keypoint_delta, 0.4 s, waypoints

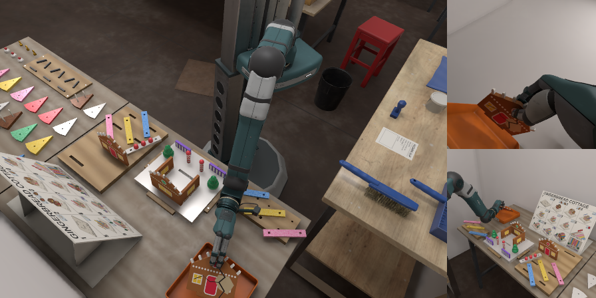R 38 826 257, -24 57 -78, -17 -82 -55, 4, tips 16 36 124, 23 55 126, 6 55 125. Base. Camera 941, 5 79 61, 100 -7 0

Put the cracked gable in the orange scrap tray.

R496516484499497498501504503t502515495i498491496m500494497 B500500500
